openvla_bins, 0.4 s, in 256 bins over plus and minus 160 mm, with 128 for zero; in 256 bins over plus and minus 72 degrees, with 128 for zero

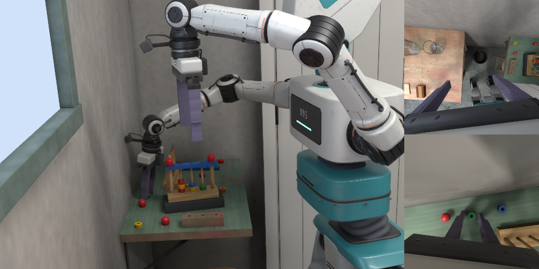R -195 210 1911, -11 94 33, 31 -29 91, 40. L -27 -14 1233, 6 96 28, -21 -27 94, 128. Base. Camera 750, -6 -96 -28

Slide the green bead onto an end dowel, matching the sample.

128 128 128 128 128 128 0 128 128 128 128 128 128 255 128 128 128
